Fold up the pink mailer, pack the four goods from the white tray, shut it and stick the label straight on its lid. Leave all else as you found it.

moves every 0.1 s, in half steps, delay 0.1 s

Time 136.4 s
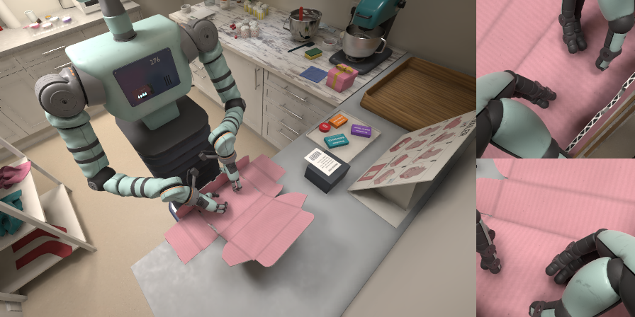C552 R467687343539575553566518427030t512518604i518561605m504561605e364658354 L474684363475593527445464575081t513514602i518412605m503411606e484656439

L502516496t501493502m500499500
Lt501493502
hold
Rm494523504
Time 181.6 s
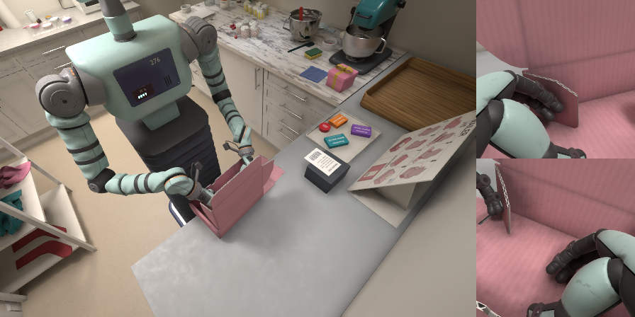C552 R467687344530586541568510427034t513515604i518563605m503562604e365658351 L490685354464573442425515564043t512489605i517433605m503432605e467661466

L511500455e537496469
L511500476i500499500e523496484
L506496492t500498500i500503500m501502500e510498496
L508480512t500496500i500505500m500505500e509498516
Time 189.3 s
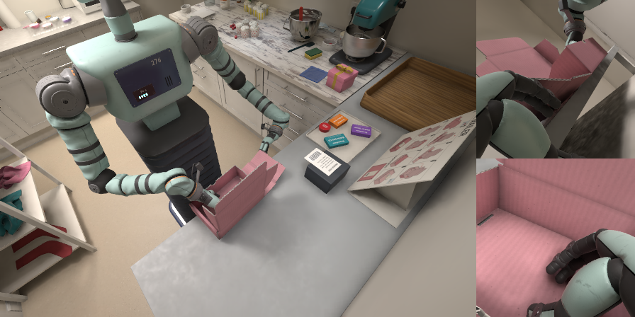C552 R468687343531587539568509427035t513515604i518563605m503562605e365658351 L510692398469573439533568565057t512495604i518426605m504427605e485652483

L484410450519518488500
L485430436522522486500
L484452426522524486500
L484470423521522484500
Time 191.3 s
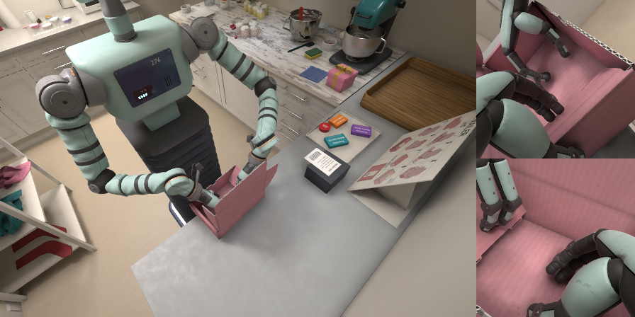C552 R468687343531587539568509427035t513515604i518563605m504562605e365658351 L492681357505600505572493569041t513487605i517434605m504432605e515635441

L505510506t500499500
L505508506499500501500t500494499i500506500m500504499
L505506506499500501500i500505500
L505504506497500503500t500495499i500506499
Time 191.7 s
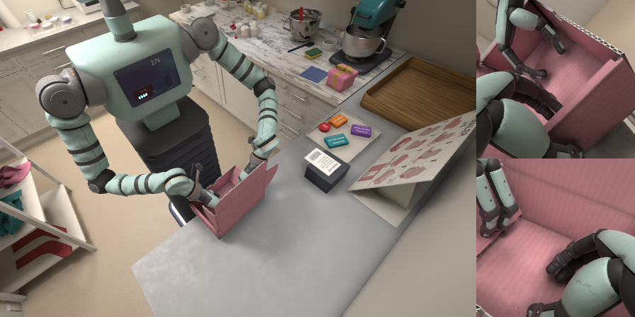C552 R468687343531587539568509427035t513515604i518563605m503563605e365658351 L493683358504600504572495569037t513483604i517435605m504433605e514636442

L505504506t500496500m500503500
L505502506499500501500i500505500
Rm498504501 L505498506499500501500t500497500i500505500m500503500
L504498507499500501500t500497500i500505500m500503500
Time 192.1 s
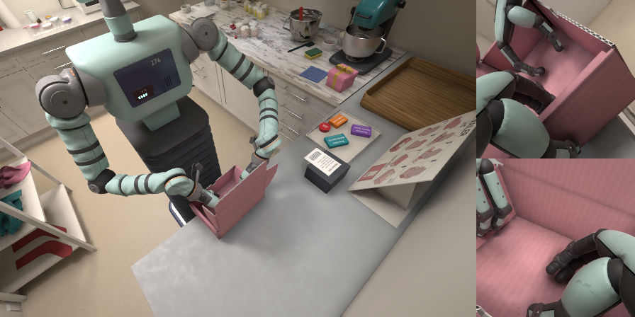C552 R468687343531586539568509427035t513515604i518563605m503563605e365658351 L494684358502600502572497569030t513479604i518437605m504436605e514637444

L504498507497500503500i500506500m500503500
Lt500497499i500506499m500503499
Rm499504502 L501496501499500501500t500497499i500507499m500504499
Lt500496499i500508498
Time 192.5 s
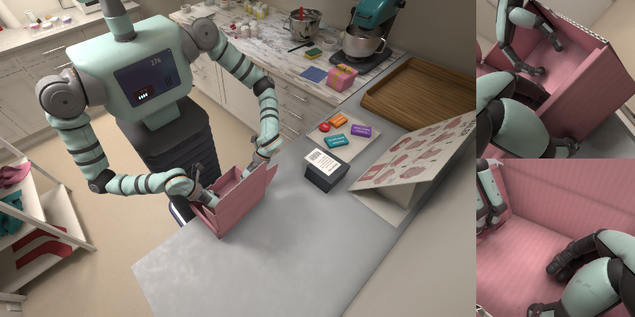C552 R468687343531586539568509427035t513515604i518563605m503563605e365658351 L495684359501600500572499569025t513476603i518438605m504437605e514637445

R499498501500500500500m499504503 L499498501t500496500m500504500
Lt500496499i500508499m500504500
Lt501494499i500508499
Lt501491497i499508498m500504499
Lt501490497i499510498m500505499
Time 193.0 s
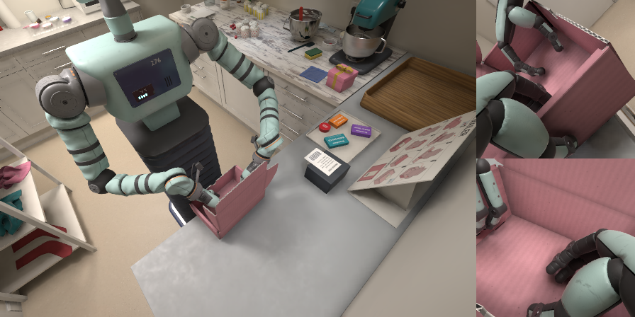C552 R468687343531587539568508427035t513515604i518563605m503563606e365658351 L495685359501600500572499569022t513475603i518441605m504440605e514637445

Lt501489497
R499504501m499503501 Lt501488497i500511498m500505499
R496508501504500502500 L501496501501500499500t501487496i500511497
Rm499504500 L503496503499500501500t502485495i500512496m500506498
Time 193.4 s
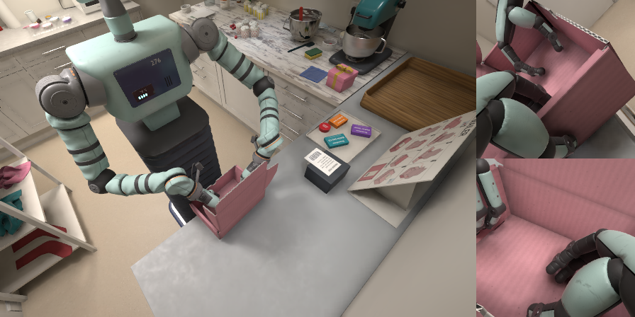C552 R468687343531587539568508427035t513515604i518563605m503563606e365658351 L495684359501600500572499569020t513474603i517442605m503441605e514637445

R496508501m499503501 L504496504494500508500t502484494i499514496m500507498
Rm499503501 L504494507489500512500
L503492506487500512500t502483494i499515496m500508498
L503492503490500509500i500516495m500509497
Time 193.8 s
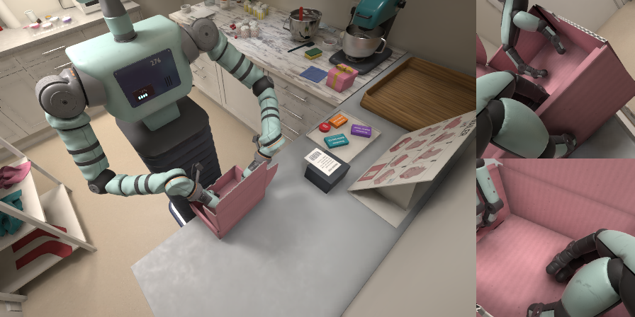C552 R468687343531586540568509427035t513515604i518563605m504563605e365658351 L495684359496600496572506569018t513472603i517442605m503441605e513638448

Lt502482493i500517495
hold
Lt502480492i499518494m501510496
hold
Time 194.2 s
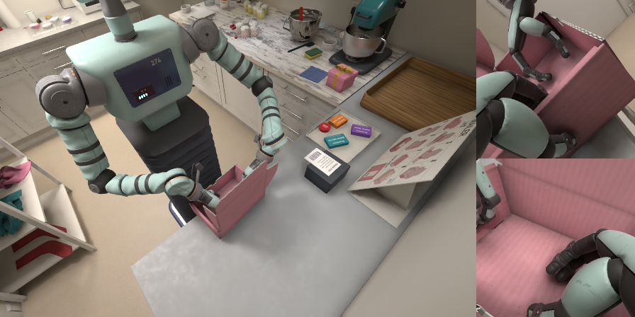C552 R468687343531586540568509427035t513515604i518563605m504563605e365658351 L495684360491599492572512569017t513472603i518442605m503442605e513639449

Rm498503502 Lt502478490i499519493
hold
Lt502476489i500520493m500510496
Lt503475489m500509497
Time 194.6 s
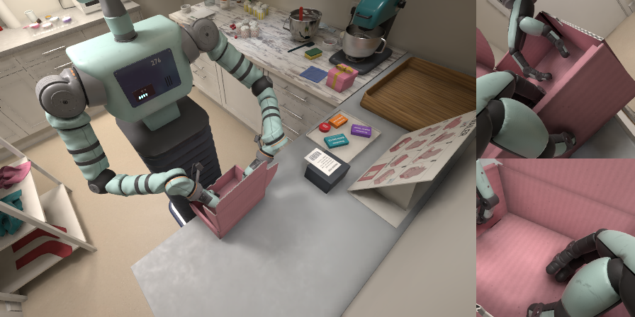C552 R468687343531586540568509427035t513515604i518563605m504563605e365658351 L495684360492599492572512569013t513471603i517445605m504445604e513639449

Lt503475488i500518493m500508497
Lt503474487m500507498
R494508503 Lt503474486i499516493m500506498
Lt503473485m500507498
